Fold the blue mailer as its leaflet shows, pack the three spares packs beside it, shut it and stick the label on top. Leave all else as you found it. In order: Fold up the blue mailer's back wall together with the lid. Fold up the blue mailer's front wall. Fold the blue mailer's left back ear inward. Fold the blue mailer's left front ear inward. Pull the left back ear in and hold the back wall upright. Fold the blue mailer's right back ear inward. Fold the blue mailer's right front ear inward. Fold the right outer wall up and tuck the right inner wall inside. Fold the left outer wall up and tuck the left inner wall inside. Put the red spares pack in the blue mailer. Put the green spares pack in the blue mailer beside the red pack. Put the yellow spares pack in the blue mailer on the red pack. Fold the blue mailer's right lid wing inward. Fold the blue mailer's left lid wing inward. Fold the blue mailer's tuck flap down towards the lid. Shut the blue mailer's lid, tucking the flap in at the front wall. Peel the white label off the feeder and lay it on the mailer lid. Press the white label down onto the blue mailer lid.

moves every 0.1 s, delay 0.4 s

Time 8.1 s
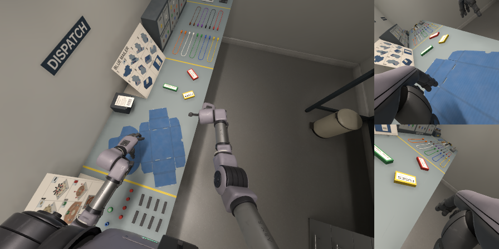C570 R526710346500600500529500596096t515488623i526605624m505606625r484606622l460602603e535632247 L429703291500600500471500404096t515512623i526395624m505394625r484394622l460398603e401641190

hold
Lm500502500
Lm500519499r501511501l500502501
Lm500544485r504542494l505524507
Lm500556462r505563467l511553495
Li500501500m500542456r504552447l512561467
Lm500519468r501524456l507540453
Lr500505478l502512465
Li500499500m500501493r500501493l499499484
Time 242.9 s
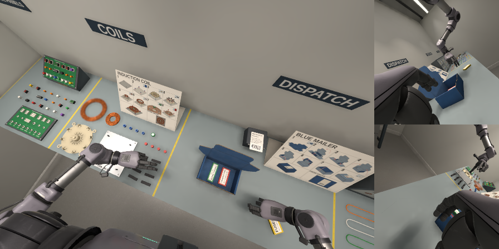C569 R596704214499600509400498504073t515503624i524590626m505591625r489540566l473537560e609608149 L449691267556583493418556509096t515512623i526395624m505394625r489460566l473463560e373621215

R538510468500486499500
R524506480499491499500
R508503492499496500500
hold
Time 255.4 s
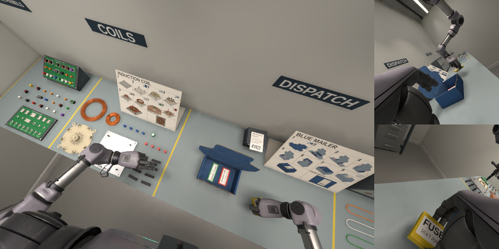C569 R592711220499600508400500493046t516514625i523576626m505576625r488543556l472540550e594627153 L449691267556583493418556509096t515512623i526395624m505394625r489460566l473463560e373621215

R473493525500510500500
R473496525500509501500
R472498526500509501500
R471498526500509500500
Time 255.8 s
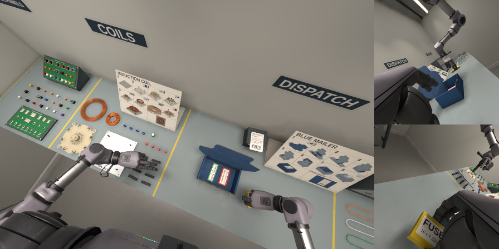C569 R582705230501600509400500509046t516514625i523576626m505575625r488543556l472540550e587632153 L449691267556583493418556509096t515512623i526395624m505394625r489460566l473463560e373621215

R471498526500509500500
R471499525500509500500t500516498
R472499526500509500500
R473498524500508500500
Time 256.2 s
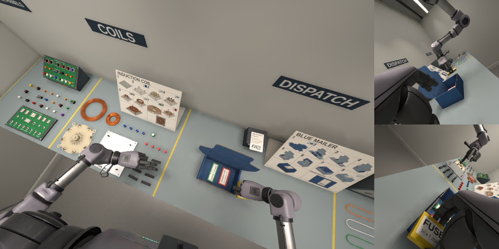C569 R568704242502600508403500524046t516514625i523576626m505575625r488543556l472540550e570643160 L449691267556583493418556509096t515512623i526395624m505394625r489460566l473463560e373621215

R483498515500505499500
hold
hold
hold
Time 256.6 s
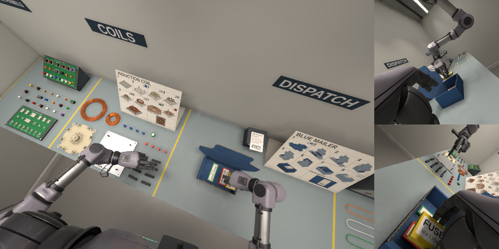C569 R557703252502600508406499535046t515514625i523575626m505576625r488543556l472540550e549649170 L449691267555583493418556509096t515512623i526395624m505394625r489460566l473463560e373621215

R499514501
R499528501
R499533501
R500530501
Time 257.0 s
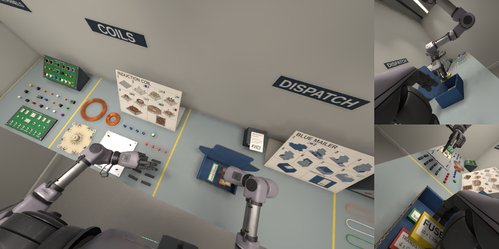C569 R555703254504600508407500538046t515514625i523575626m505576625r488543556l472540550e546650171 L449691267556583493418556509096t515512623i526395624m505394625r489460566l473463560e373621215

R500526500
R500519500
R500514500
R500511500
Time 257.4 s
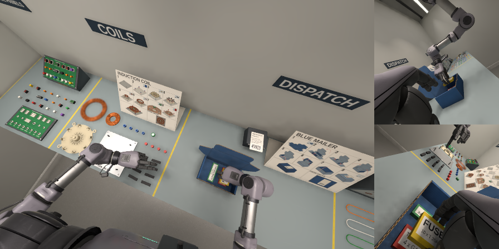C569 R554714255503600508407500538046t515514625i523575626m505576625r488543556l472540550e545650173 L449691267556583493418556509096t515512623i526395624m505394625r489460566l473463560e373621215

R500507500
hold
Rt502516498
hold
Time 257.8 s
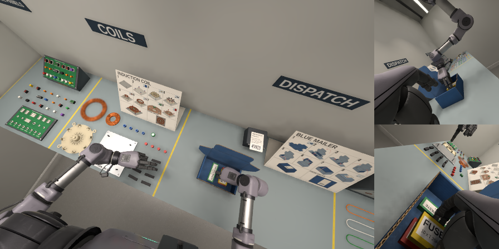C569 R554722255503600508407500538046t515514625i523575626m505576625r488543556l472540550e545651175 L449691267556583493418556509096t515512623i526395624m505394625r489460566l473463560e373621215

Rt502512499i500494499m500494499 L502500500t500498501i500502501m500502500
Rt500504500i500498500m500498500 L510503500500501500500t500495501i500505501m500505500
R500497500t499500500i500501500m500501500 L520506500500502500500t500492501i499508501m500508500
R501481500t499500500 L526508499500503499500t500490501i499509500m500510500
